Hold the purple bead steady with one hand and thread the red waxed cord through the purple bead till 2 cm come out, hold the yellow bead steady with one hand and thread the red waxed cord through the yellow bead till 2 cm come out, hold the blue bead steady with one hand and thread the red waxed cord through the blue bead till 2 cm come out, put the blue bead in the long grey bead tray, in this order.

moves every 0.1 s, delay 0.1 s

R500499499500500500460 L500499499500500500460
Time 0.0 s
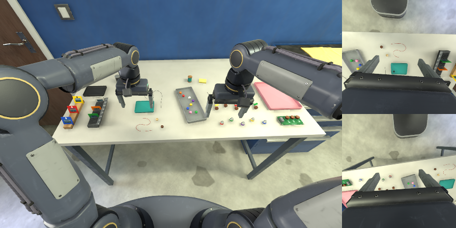C549 R548606340500600500400500503110e576535267 L464618363500600500400500503110e434539293

R499501502500503500460 L500501499500498500460
R498504506499509501460 L500503499500496500460
R497509513498518501460 L499507498499493499460
R495513522497527502460 L498510498499489499460
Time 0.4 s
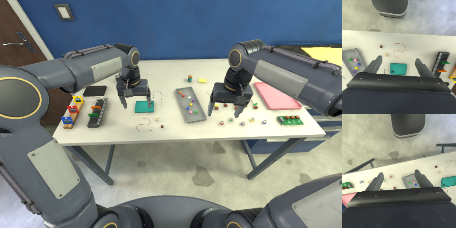C549 R547608343499600498402499518073e575535272 L463619363501600499400500497079e434539294

R492517529496535503460 L498514499499485499460
R491521534495542503467 L498517498499481499460
R490522537495545503500 L498518498499480499500
R490523538496546503500 L498518497498480499500
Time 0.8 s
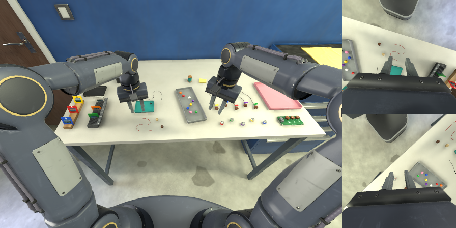C549 R544617358492599493430499571026e571540289 L463627363502600498404502470024e435540295

R491522538498546502500 L498518497498480499500
R491522539499547502500 L497518498499480499500
R491522540500546501500 L498517498499481499500
R492523540501546500500 L498518498499480499500
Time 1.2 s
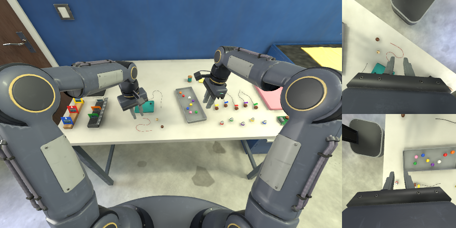C549 R540627376486599498493501600026e564547303 L462635362505600496418502443024e436541298

R492523541502546501500 L498518497499480498500
R492522541503547502500 L497518498499480498500
R492522541505547503500 L498518498498480499500
R493522542507546504500 L498518498498480499500
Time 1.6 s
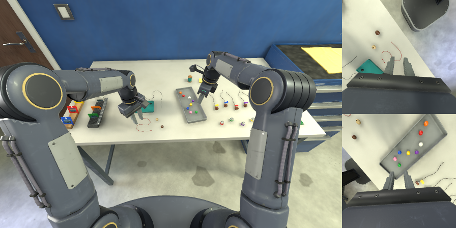C549 R537637394487599511559499581026e555555313 L461643362508600496439501421024e438542300

R494521542508546505500 L499518498499481499500
R494519539508543505500 L498517498499482499500
R495516532507536504500 L499513498499484499500
R497512523505527503500 L498509499499489499500
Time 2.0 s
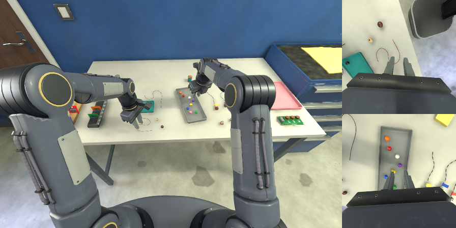C549 R534647411493596527596499529026e544564321 L460651361511599496463500407024e439544303

R498509517504521502500e466518508 L499507499499492499500
R499504511503512501500e467514504 L500504498500495500500
R498499505502504500500e485507501
Re498503501 L500499499
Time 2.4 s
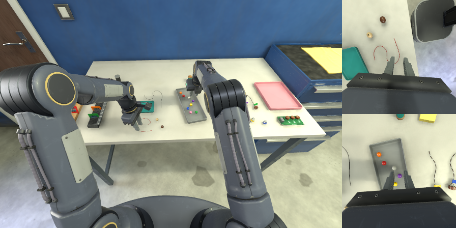C549 R534649416497595532600500509026e534569323 L460653361512599497471500404024e440545304

L500499500500500500500
hold
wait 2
R500499498 L501499498
R501498497
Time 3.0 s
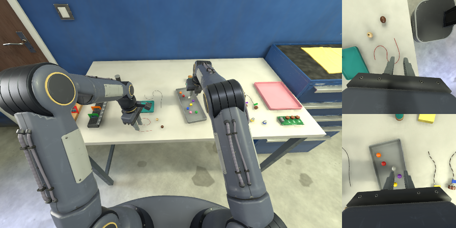C549 R534649416497595532600500509026e534569323 L460653361512599496471500404024e439545304

hold
hold
R500500499
hold
R500500498501500501500 L500501499500500500489
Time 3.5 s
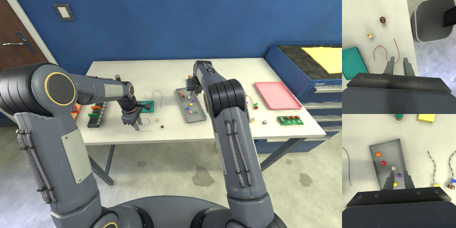C549 R534649416497595532600500509026e534568322 L460653361512599497471500404024e439545304

R500503498503501501500 L501504499
R501506496504502500500 L501509499
R501511495506503500500e491496495 L500514499500499500500
R501514494507504501500e488497494 L500515499
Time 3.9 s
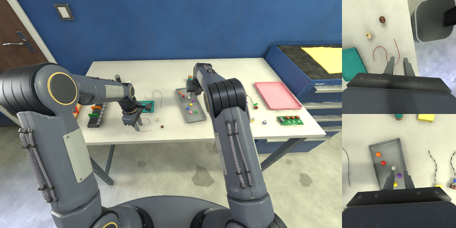C549 R534651415498593537600500507026e532566320 L460656361512599496471500404016e440546306

R501514495506503501500e488500497 L500512498
R501513497504502500500e490504500 L501508499
R501512498502501500500e492507502 L501505499
R501510498 L500503499
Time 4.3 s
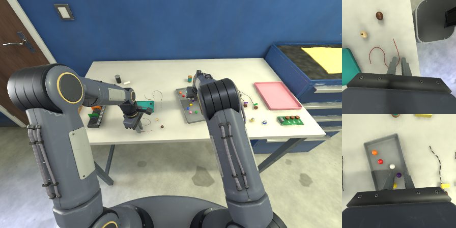C549 R534658414498590544600500503026e528567320 L460662361512599496472500404013e440548309

L500501499
R500500499
hold
hold
R500499499500500500484 L500501499500500500487
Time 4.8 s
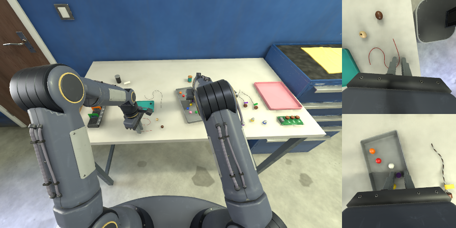C549 R534660414498590544600500503026e528568320 L460662361512599497472500404013e440548309

hold
hold
hold
hold
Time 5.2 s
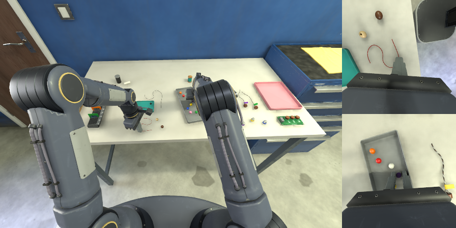C549 R534660414498590544600500503015e528568320 L460662361512599497472500404000e440548309

hold
hold
R500499499500500500494
R500499499500500500504
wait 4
R500495499 L499498499
R498489498500498500500e496497496 L497495499499500499500
R491482493501494500500e495491492 L491492498496500496500
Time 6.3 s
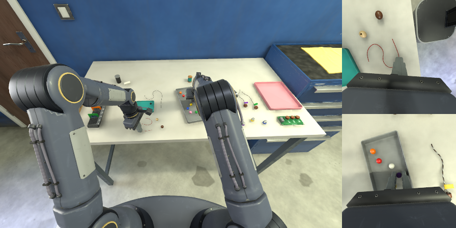C549 R534658413498590544600500504015e527567319 L459661361512599496472499404000e440548308

R483480487501489500500e500484488 L484490497493499493500
R472484480501482501500e508480487 L476492496490499490500
R462491473501476502500 L471494496488499488500
R456495469501473502500 L470495496487498487500
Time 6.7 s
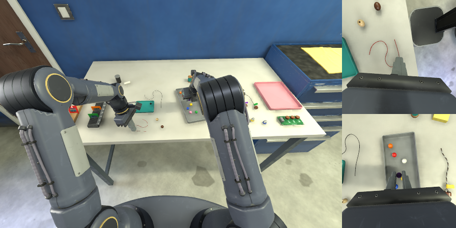C549 R522651405485589543595501530015e529558313 L449658360526595482472489405000e430552310

R454498467501472501500 L470495496487498487500
R454499466501472501500 L473496496489499488500
R453499465501471502500 L476496496490499490500
R455499465501471502500 L485497497493499494500
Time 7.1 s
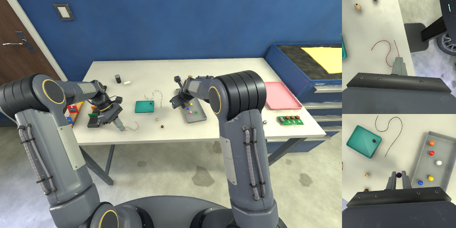C549 R501651391467588535574501567015e535552309 L437656359543584467471477407000e421560315

R455500465501471502500 L493498498496500497500
R456499465501472502500 L498499499
R456499464501472502500 L500499499500500500500
R457499465501473502500
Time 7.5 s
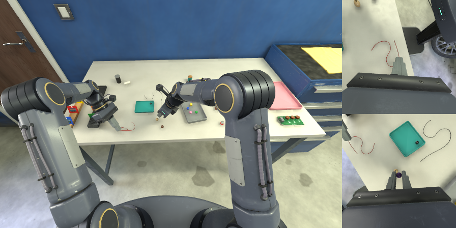C549 R480651376453586518538501592015e536552309 L435656358545581464471475408000e419562316

R459500468500475502500
R464502473500479501500
R471504478501483501500
R477505484501488501500
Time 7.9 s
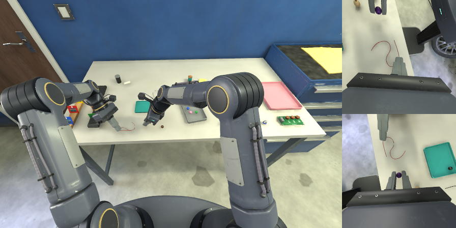C549 R464652364448586503506500600015e532555311 L435656358545582464471475408000e419562316

R481506488500491501500
R483506490500492501500
R485506491501493501500
R490504493
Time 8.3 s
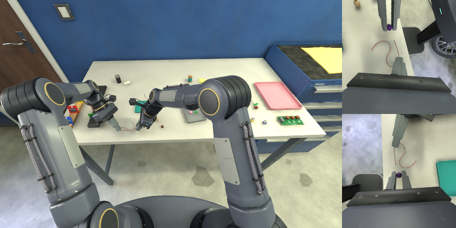C549 R457655360447585497495500600015e529558313 L435656358545582464471475408000e419562316

R495501496500498500500
R498500498
R500500499
hold
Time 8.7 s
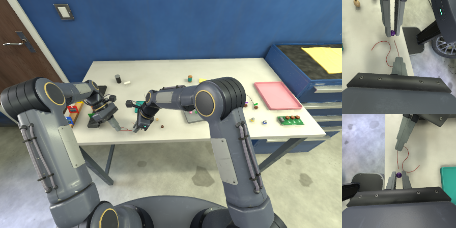C549 R454656359448585495491500600015e527560314 L435656358545582464471475408000e419562316

hold
hold
hold
R502499499
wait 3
R499501499
